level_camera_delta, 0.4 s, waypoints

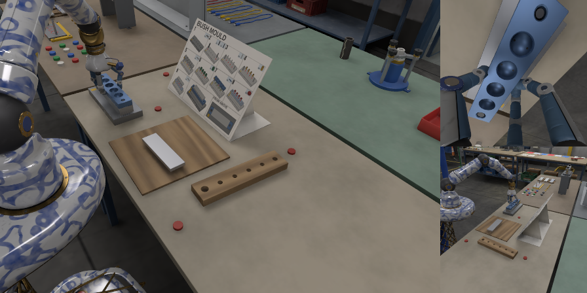R -398 636 1056, 2 100 1, -81 2 -59, 30, tips 0 -53 146, 5 7 144, -2 7 145. Base. Camera 707, 2 64 76, 100 -3 0

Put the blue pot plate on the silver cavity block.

R500501500500500500494t500521499i492491493m511489489 B500500500
